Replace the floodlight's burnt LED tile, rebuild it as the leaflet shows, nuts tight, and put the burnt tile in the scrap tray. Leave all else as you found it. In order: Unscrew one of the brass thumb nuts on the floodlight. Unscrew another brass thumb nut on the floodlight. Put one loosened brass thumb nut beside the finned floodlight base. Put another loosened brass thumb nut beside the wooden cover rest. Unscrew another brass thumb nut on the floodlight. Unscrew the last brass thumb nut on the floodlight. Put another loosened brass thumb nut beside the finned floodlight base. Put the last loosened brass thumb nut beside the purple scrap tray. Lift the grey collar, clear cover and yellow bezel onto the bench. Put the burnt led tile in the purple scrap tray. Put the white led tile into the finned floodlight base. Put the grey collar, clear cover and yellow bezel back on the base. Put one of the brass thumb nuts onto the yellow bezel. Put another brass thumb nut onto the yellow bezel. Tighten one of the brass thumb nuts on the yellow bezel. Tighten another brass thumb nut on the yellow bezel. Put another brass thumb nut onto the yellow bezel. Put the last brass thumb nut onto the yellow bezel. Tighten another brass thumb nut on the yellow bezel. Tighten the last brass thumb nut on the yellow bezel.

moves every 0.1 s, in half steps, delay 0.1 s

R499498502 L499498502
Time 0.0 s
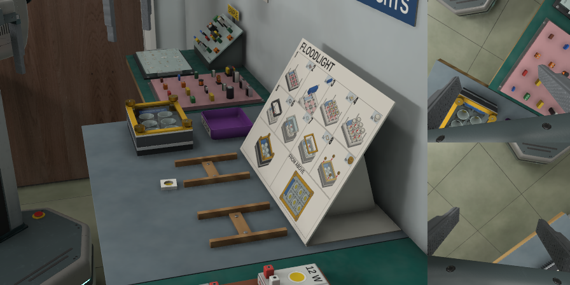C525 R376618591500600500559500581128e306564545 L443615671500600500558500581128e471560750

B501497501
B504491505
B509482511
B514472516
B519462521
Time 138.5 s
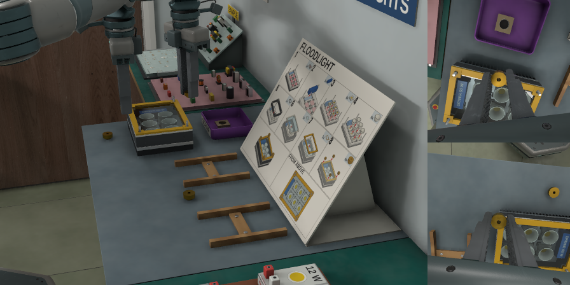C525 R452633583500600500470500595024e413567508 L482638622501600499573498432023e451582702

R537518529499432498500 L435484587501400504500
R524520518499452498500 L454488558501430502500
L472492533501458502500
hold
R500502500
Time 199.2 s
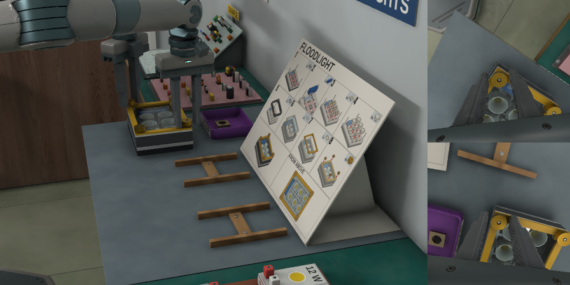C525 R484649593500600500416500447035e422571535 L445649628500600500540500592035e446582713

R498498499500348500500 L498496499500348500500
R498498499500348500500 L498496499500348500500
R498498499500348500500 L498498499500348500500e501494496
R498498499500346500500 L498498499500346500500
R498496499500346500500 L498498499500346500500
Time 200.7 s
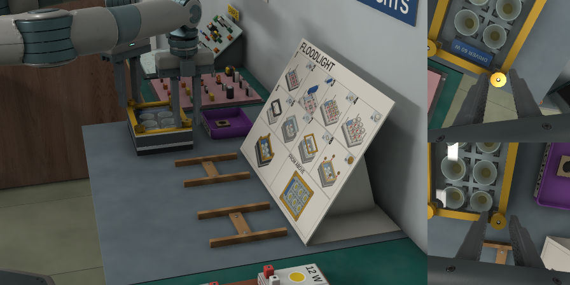C525 R484649593500600500590500543035e422578533 L446649628500600500449500414035e446579713

R498498499500348500500 L498498499500348500500
R498498499498348501500 L498498499500348500500e500494500
R498498499498348501500 L498498499500348500500
R498498499498346501500 L498498499500346500500
R498496499500354500500 L496498499500354500500
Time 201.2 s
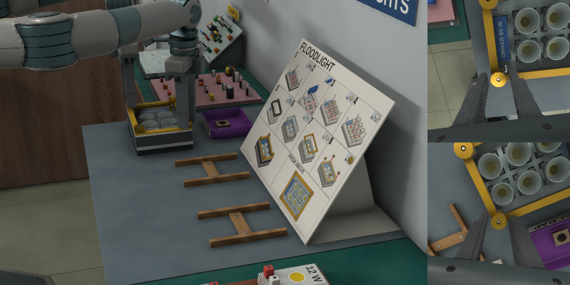C525 R484649593500600500512500599035e423579534 L446649628500600500545500411035e446578713

R498498499500392500500 L498498499500392500500
R498498499500436500500 L498498501500436500500
hold
R496498499500490500465 L498498501500490500465
hold
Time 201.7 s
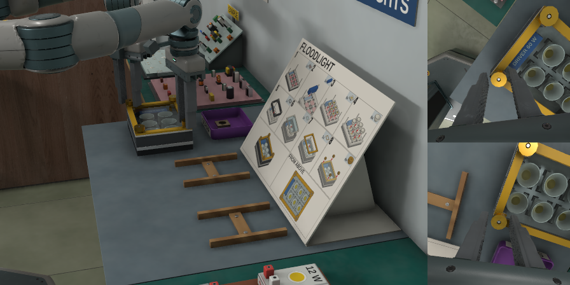C525 R484649593500600500456500590035e423580534 L446649628500600500587500450035e446578713

hold
hold
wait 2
R498498499500544500500 L498498499500544500500e501498496
R498498499500590500500 L498498499502590499500
R498498499500628500500 L498498499502628499500
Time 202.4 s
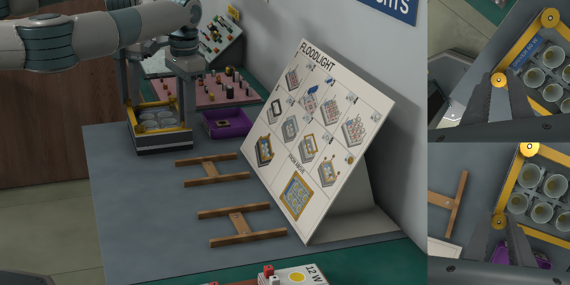C525 R484649593500600500464500593024e423580534 L446649628500600500582500443024e446578713

R498498499500644500500 L498498499502644499500e502502499
R498498499500650500500 L496498499500650500500
R498498499499652498500e500490506 L496498499500652500500
R498498499499652498500 L496498499500652500500
R498498499499652498500 L496498499500652500500
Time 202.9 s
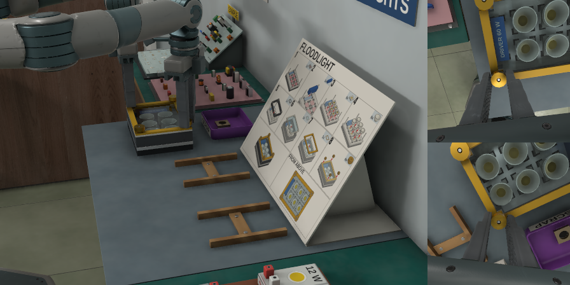C525 R484649593500600500554500584024e423578534 L446649628500600500502500400024e446579713

R498498499499652498500 L496498499500652500500e501508498
R498498499499652498500 L496498499500654500500
R498498499499654498500 L496498499499654498500
R498498499499654498500 L496498499499654498500e500504500
R498498499499654498500 L496498499499652498500
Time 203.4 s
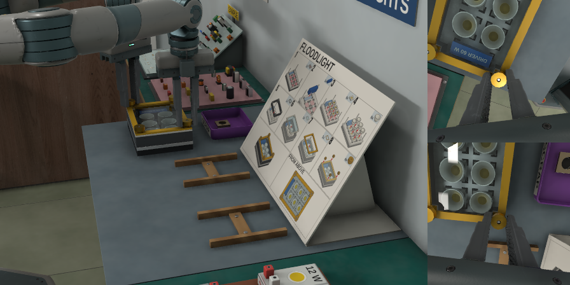C525 R484649593500600500600500499024e422576534 L446649628500600500417500445024e446580713

R498498499499652498500 L496498499502652499500
R498498499499652498500 L498498499502652499500
R498498499499652498500 L498498499502654499500e503508497
R498498499499654498500 L498498499500654500500
R498498499499654498500 L498498499500654500500
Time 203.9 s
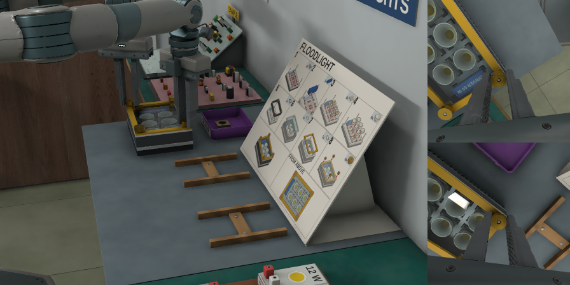C525 R484649593499600500553500415024e422575534 L446649628500600500409500541024e446581713

R498498499499654498500 L498498499499652498500e500504500
R498498499499652498500 L498498499499652498500
R498498499499652498500 L498498499499652498500
R498498499498652499500 L498498499499654498500
R498498499498654501500e500484515 L498498499500654500500e498504499
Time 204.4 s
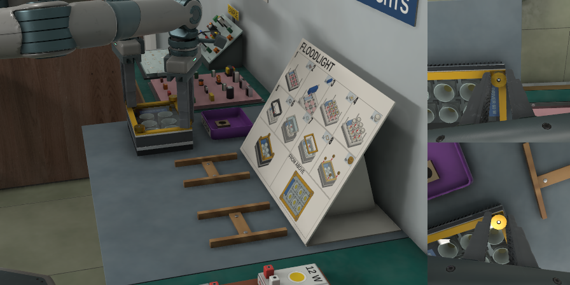C525 R484649593500600500457500410024e422573534 L446649628500600500485500599024e446582713

R498498499500654500500 L498498499500654500500
R498498499500654500500 L498498499500652500500
R497498497500646500500 L498498499500646500500
R497498497500608500500 L498498499500608500500
R497498497500564500511 L498498499500564500511
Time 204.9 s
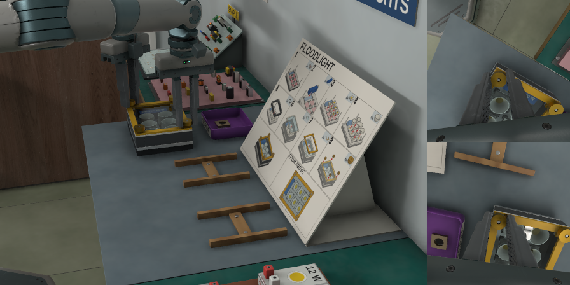C525 R484649594500600500401500487024e422569535 L446649628500600500575500566024e446583713

hold
L498498499500510500500
hold
R498498501500494500500 L498498499500494500500e500494500
R498498501500456500500 L498498499500456500500e500492500
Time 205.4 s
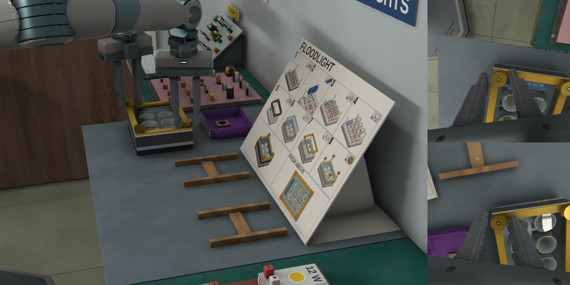C525 R484649593500600500400500506035e422568535 L446649628500600500586500551035e446583713

R498498501500412500500 L498496499500412500500
R498498499500376500500 L498498499500376500500
R497498497500358500500 L498496499500358500500
R497498497500350500500 L498498499500350500500e500498500
R498496499500348500500 L498498499500348500500
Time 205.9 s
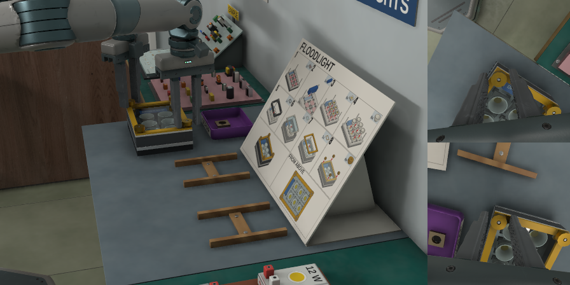C525 R484649593500600500416500446035e422571535 L446649628500600500540500592035e446582713

R496498499500348500500 L498498499500348500500
R496498499499348498500 L498498499500348500500e500496500
R498498499500348500500 L498498499500348500500
R498498499500346500500 L498498499500346500500
R498498499500346500500 L498498499500346500500e500496500
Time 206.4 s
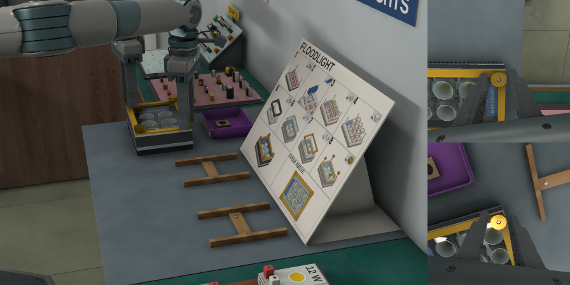C525 R484649593500600500500500400035e422574534 L446649628500600500444500583035e446582713

R496498499500346500500 L498498499500346500500
R498498499500348500500 L498498499500348500500
R498496499500348500500 L496498499500348500500e499492498
R498498499500348500500 L498498499500348500500
R498498499500348500500 L498498499500348500500
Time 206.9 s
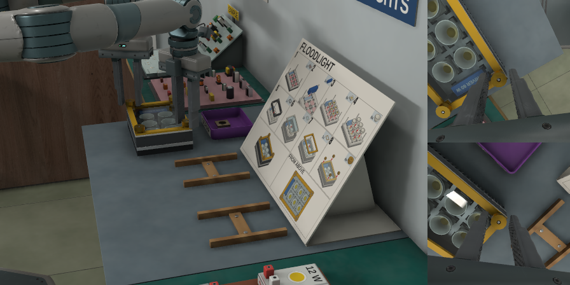C525 R484649593500600500585500447035e422576534 L446649628500600500400500497035e446580713

R498498499500348500500 L498498499500346500500
R498498499500346500500 L498498499500346500500e500496500
R498498499500346500500 L498498499500346500500
R498498499500346500500 L498498499500348500500
R498498499500348500500 L498498499500348500500e500496500
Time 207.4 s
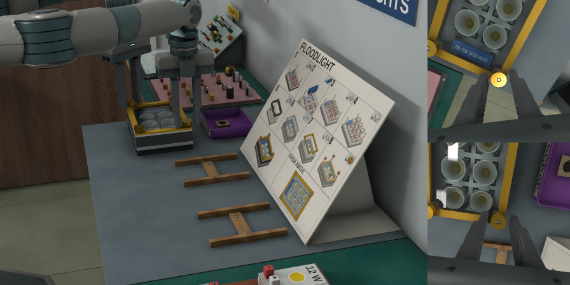C525 R484649593500600500590500543035e422578533 L446649628500600500449500414035e446579713

R498498499500348500500 L498498499500348500500
R498498499498348501500 L498496499500348500500
R496498499498348501500 L496496499500346500500e500492500
R496498499498346501500 L496498499500346500500
R496498499500354500500 L496498499500354500500
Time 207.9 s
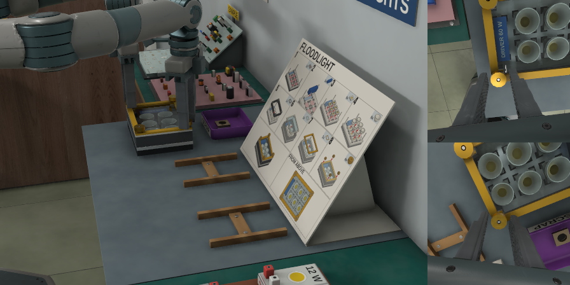C525 R484649593500600500512500599035e423579534 L446649628500600499546499411035e446578713

R498498499500392500500 L498498499500392500500
R498498499500436500500 L498498499500436500500
hold
R498498499500490500465 L498498499502490499465
hold
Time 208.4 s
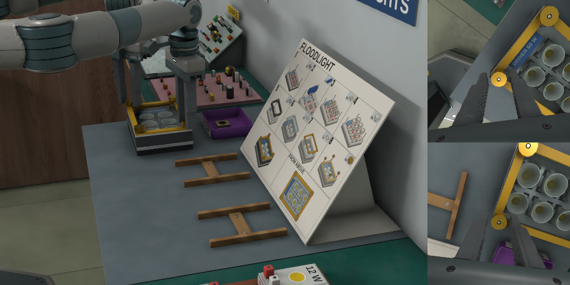C525 R484649593500600500456500590034e423580534 L446649628500600499587499450030e446578713

hold
hold
hold
hold
R498498499500544500500 L498498499500544500500
R498498499500590500500 L498498499500590500500e499500498
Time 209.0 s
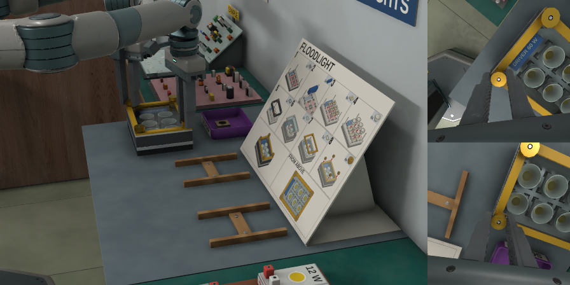C525 R484649593500600500459500591024e423580534 L446649628501600500585499448024e446578713

R498498499500628500500 L498498499500628500500
R498498499499644498500 L498498499500644500500
R498498499499648498500 L498498499502648499500
R498498499499650498500e499490504 L498498499502650499500e502508499
R498498499499652498500 L498498499502652499500
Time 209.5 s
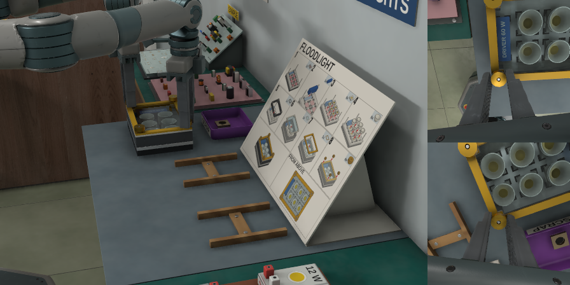C525 R484649593500600500545500589024e423579534 L445649628500600500513499401024e446579713

R498498499499652498500 L498498499502652499500
R498498499499652498500 L498498499502652499500e502504499
R498498499501652498500 L498498499502652499500
R498498499501652498500 L498498499502654499500
R498498499501652498500 L498498499502654499500e502502499
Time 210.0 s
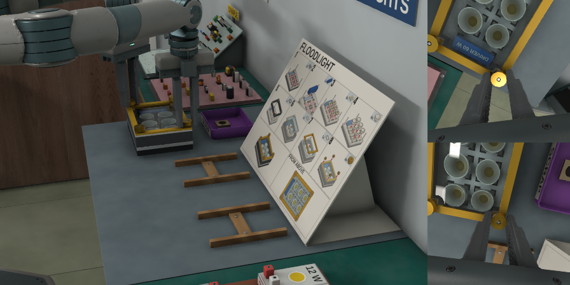C525 R484649593500600500599500510024e423577534 L446649628500600500423500436024e446580713

R498498499501652498500 L498498499500654500500
R498498499499654498500 L498498499499652498500
R498498499499654498500 L498498499499652498500
R498498499499654498500 L498498499499652498500e500506500
R498498499499652498500 L498498499499652498500
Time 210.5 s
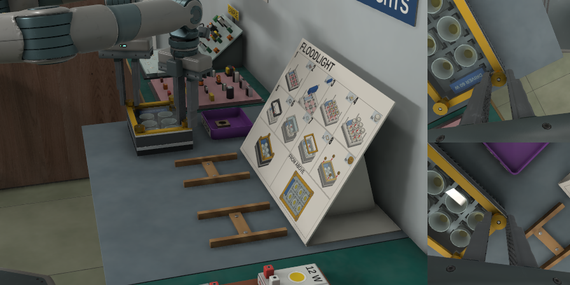C525 R484649593500600500562500421024e422576534 L446649629500600500405500530024e446581713

R498498499499652498500 L497498497499652498500
R498498499499652498500 L497498497499652498500
R498498499499652498500e500484508 L498498499499652498500e499504498
R498498499499652498500 L498498499500654500500
R498498499499652498500 L496498499500654500500
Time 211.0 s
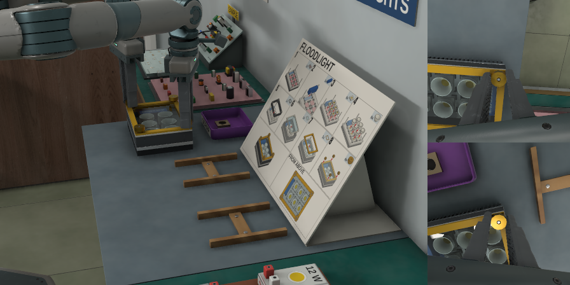C525 R484649593500600500467500406024e422573534 L446649628500600500474500597024e446582713

R498498499500652500500 L496498499500652500500
R498498499500652500500 L496498499500652500500e500504500
R497498497500654500500 L496498499500652500500
R497498497500654500500 L496498499500652500500
R498498499500654500500 L496498499500654500500
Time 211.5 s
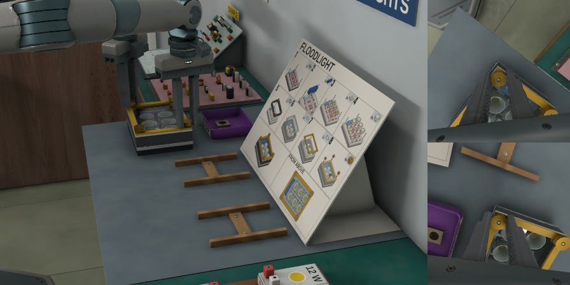C525 R484649593500600500403500477024e422570535 L445649628500600500567500574024e446583713

R498498499500646500500 L498498499500648500500e501506502
R498498499500610500500 L498498499500610500500
R498498499500568500500 L498498499500568500500
hold
hold
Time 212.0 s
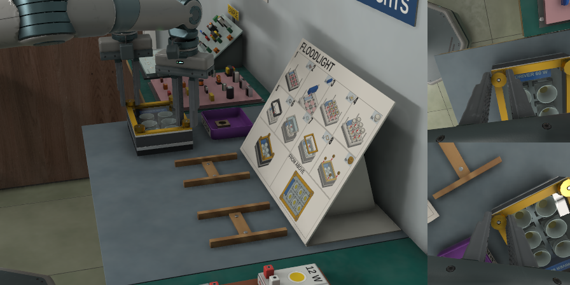C525 R484649593500600500409500541024e422568536 L446649629500600500599500517024e446583713

hold
hold
R498498499500502500511 L498498499500502500511
hold
hold
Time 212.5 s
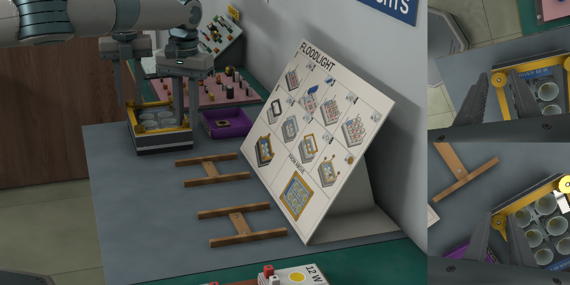C525 R484649593500600500410500543024e422568536 L446649628500600500599500515035e446583713

hold
hold
hold
R498498499500494500500 L498498499500494500500
R496496499500460500500 L498498499500462500500
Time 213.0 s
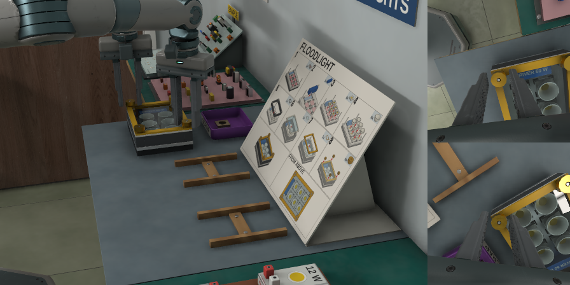C525 R484649593500600500410500543035e422568536 L446649628500600500599500515035e446583713

R498496499500422500500 L498498499500424500500
R498498499500392500500 L498498499500392500500e499494498
R498498499500378500500 L498498499500376500500
R498498499500372500500 L498498499500370500500
R498496499500370500500 L497496497500368500500
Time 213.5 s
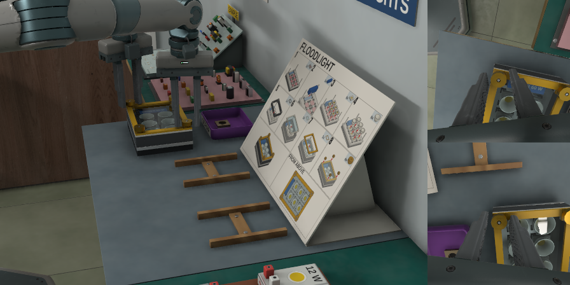C525 R484649593500600500402500482035e422570536 L446649628500600500571500570035e446583713

R498498499500368500500 L498498499500368500500
R496498499500368500500 L498498499500368500500
R495498497500368500500 L498498499500368500500e501494496
R498498499500368500500 L498498499500368500500
R498498499500368500500 L498498499500368500500
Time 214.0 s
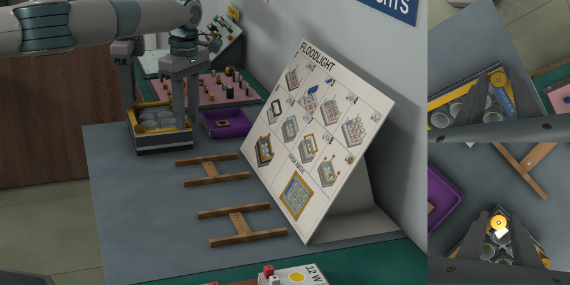C525 R484649593500600499451500413035e422573535 L446649628500600500492500600035e446582713

R498498499500374500500 L496498499500374500500
R498498499500406500500 L498498499500406500500
R498498499500444500500 L498498499500444500500
hold
R498498499502490499465 L498498499500492500465
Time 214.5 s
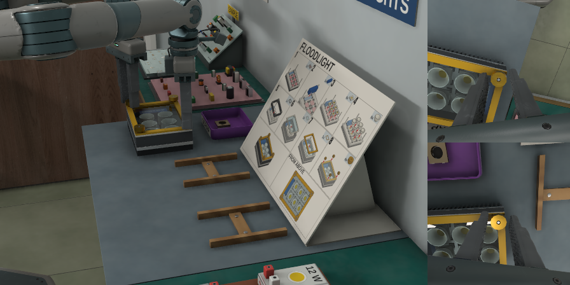C525 R484649593500600499506499400035e422574534 L446649628500600500439500579035e446582713

hold
hold
R498498499500500500500
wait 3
R498498499500544500500 L498498499500544500500e500496500
R498498499500588500500 L498498499500586500500
R496498499500626500500 L498498499500624500500
